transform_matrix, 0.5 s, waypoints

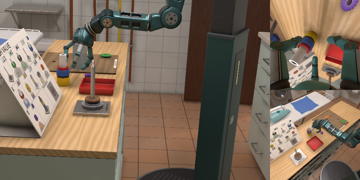R 469 251 88, 19 34 -92, -98 3 -19, 76, tips 0 -46 152, 39 23 152, -41 23 152. Base. Camera -610 1795 618, 43 -84 -32, -88 -46 4
matrix: 0.043 -0.981 0.191 0.469 -0.940 0.025 0.340 0.251 -0.339 -0.194 -0.921 0.088; gripper: 0.076; thumb: 0.000 -0.046 0.152; index: 0.039 0.023 0.152; middle: -0.041 0.023 0.152
base: 0.000 0.000 0.000

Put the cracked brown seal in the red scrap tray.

matrix: 0.221 -0.968 0.118 0.384 -0.917 -0.165 0.364 0.276 -0.333 -0.189 -0.924 0.091; thumb: 0.000 -0.047 0.152; middle: -0.041 0.024 0.152
